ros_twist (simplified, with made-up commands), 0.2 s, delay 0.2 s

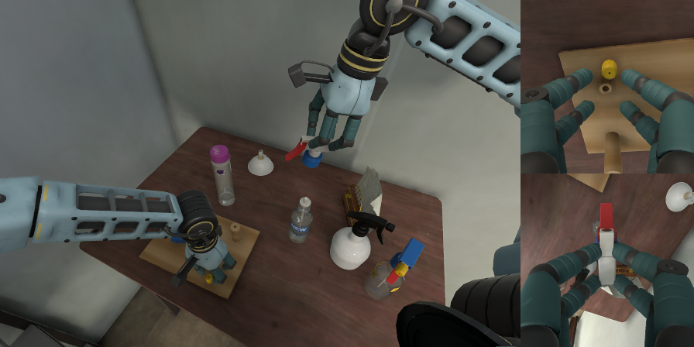R 403 -270 356, 14 11 -98, 93 -35 9, 6, tips 18 -11 130, 19 11 130, -19 13 130, -19 -13 130. L 387 -21 55, -1 0 -100, 79 61 -1, 26, tips 18 21 131, 19 -21 132, -19 -21 131, -19 21 131. Base. Head -23 47. Camera 127 -33 639, 63 -26 -73, -39 -92 0

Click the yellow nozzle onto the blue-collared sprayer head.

right_twist: {linear: {x: 0.000, y: 0.000, z: 0.000}, angular: {x: 0.00, y: 0.00, z: 0.00}}
right_gripper: {position: 0.000}
right_thumb: {thumb_x: 0.000, thumb_y: 0.000, thumb_z: 0.000}
right_index: {index_x: 0.000, index_y: 0.000, index_z: 0.000}
right_middle: {middle_x: 0.000, middle_y: 0.000, middle_z: 0.000}
right_ring: {ring_x: 0.000, ring_y: 0.000, ring_z: 0.000}
left_twist: {linear: {x: 0.002, y: 0.002, z: -0.009}, angular: {x: 0.00, y: 0.00, z: 0.00}}
left_gripper: {position: 0.025}
left_thumb: {thumb_x: 0.000, thumb_y: 0.000, thumb_z: 0.000}
left_index: {index_x: 0.000, index_y: 0.000, index_z: 0.000}
left_middle: {middle_x: 0.000, middle_y: 0.000, middle_z: 0.000}
left_ring: {ring_x: 0.000, ring_y: 0.000, ring_z: 0.000}
cmd_vel: {linear: {x: 0.000, y: 0.000}, angular: {z: 0.00}}
head: {pan: 0.00, tilt: 0.00}
